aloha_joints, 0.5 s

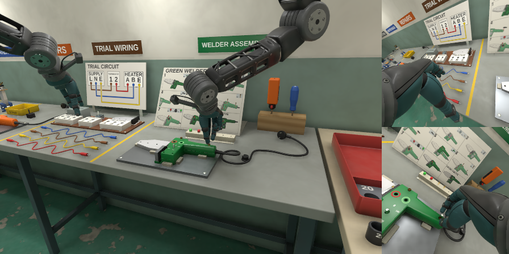R joints 12 33 -107 104 -24 -96 136, 127 -131 80, 2 -1 -100, 87 -49 2, 14, tips 15 33 124, 24 61 125, 7 61 125, -10 40 66. L joints -55 62 -15 130 -28 -44 100, 223 300 195, 5 -14 -99, -97 -25 -1, 96, tips 15 12 123, 21 -106 124, 4 -106 125, -13 -107 122. Torso joints 637. Base. Camera -571 6 399, 93 -10 -36, -13 -99 -4
[-0.968, 1.089, -0.261, 2.276, -0.497, -0.768, 1.750, 1.00, 0.015, 0.012, 0.123, 0.021, -0.106, 0.124, 0.004, -0.106, 0.125, -0.013, -0.107, 0.122, 0.216, 0.574, -1.861, 1.814, -0.422, -1.683, 2.369, 0.14, 0.015, 0.033, 0.124, 0.024, 0.061, 0.125, 0.007, 0.061, 0.125, -0.010, 0.040, 0.066, 0.637, 0.000, 0.000, 0.000]

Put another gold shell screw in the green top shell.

[-0.965, 1.088, -0.263, 2.275, -0.496, -0.768, 1.748, 1.00, 0.015, 0.012, 0.123, 0.021, -0.106, 0.124, 0.004, -0.106, 0.125, -0.013, -0.107, 0.122, 0.230, 0.600, -1.850, 1.877, -0.417, -1.709, 2.338, 0.16, 0.015, 0.031, 0.125, 0.024, 0.062, 0.125, 0.007, 0.062, 0.125, -0.010, 0.040, 0.066, 0.637, 0.000, 0.000, 0.000]
